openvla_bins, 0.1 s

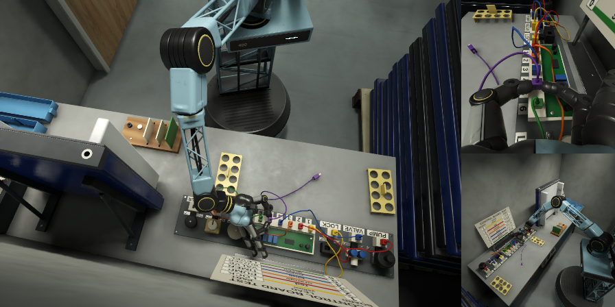R 146 252 1046, 84 39 39, -26 90 -35, 13, tips 0 -21 157, 30 125 157, 0 15 159, -30 126 155. Base. Camera 1140, -3 -37 -93

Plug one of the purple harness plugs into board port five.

128 128 128 128 128 128 0 128 128 128 128 128 128 128 128 128 128 128 128 128 128 128
